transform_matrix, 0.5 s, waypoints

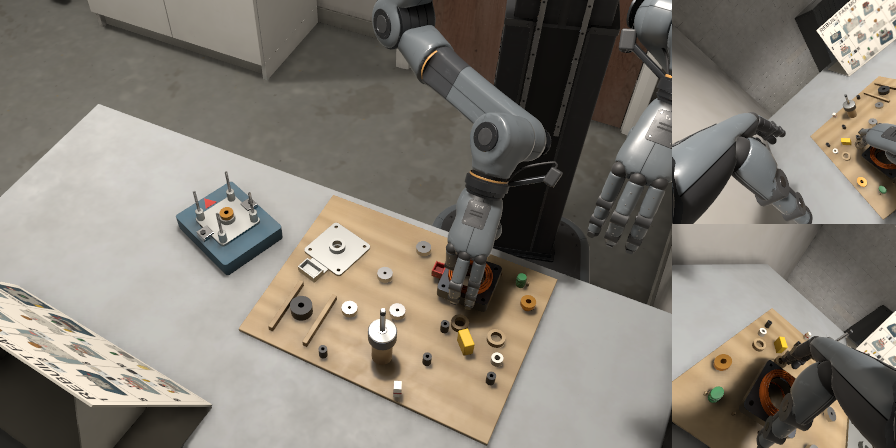R 471 -99 56, -1 0 -100, 97 -23 -1, 96, tips 16 -11 122, 29 104 124, 6 105 125, -13 40 66. L 522 61 316, 0 0 -100, -93 36 0, 96, tips 17 13 122, 29 -106 123, 6 -107 125, -18 -107 121. Base. Camera 1204 -129 1038, -62 -16 -77, -22 98 -3
right matrix: 0.231 0.973 -0.009 0.471 0.973 -0.231 0.003 -0.099 0.001 -0.009 -1.000 0.056; gripper: 0.096; thumb: 0.016 -0.011 0.122; index: 0.029 0.104 0.124; middle: 0.006 0.105 0.125; ring: -0.013 0.040 0.066
left matrix: -0.365 -0.931 0.001 0.522 -0.931 0.365 -0.001 0.061 0.001 -0.001 -1.000 0.316; gripper: 0.096; thumb: 0.017 0.013 0.122; index: 0.029 -0.106 0.123; middle: 0.006 -0.107 0.125; ring: -0.018 -0.107 0.121
base: 0.000 0.000 0.000

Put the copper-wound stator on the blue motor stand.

right matrix: 0.231 0.973 -0.008 0.470 0.973 -0.231 0.004 -0.101 0.003 -0.008 -1.000 0.037; thumb: 0.016 -0.012 0.123; index: 0.029 0.105 0.124
left matrix: -0.364 -0.931 0.002 0.522 -0.931 0.364 -0.002 0.061 0.001 -0.002 -1.000 0.317
